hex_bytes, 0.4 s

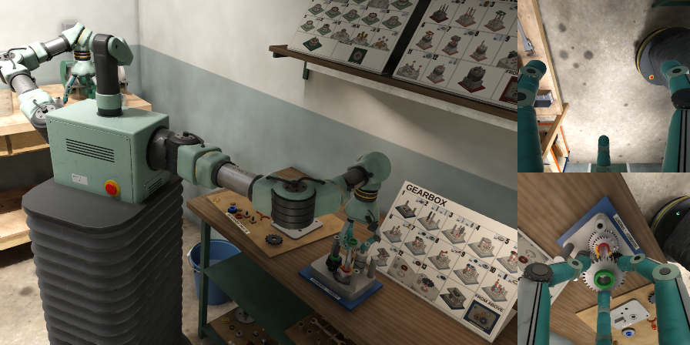R 329 669 955, 0 100 0, -90 0 43, 45, tips 0 -26 145, 23 14 145, -33 20 146. L -655 521 1629, 0 100 0, 95 0 -32, 142, tips 0 82 147, 71 -41 147, -71 -41 147. Base. Camera 842, 4 44 90, 100 -9 0

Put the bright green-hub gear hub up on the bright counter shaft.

8007F89FF800800800C8C800800800800800800800800800800800800800800800000800800800800800800800800800800800800
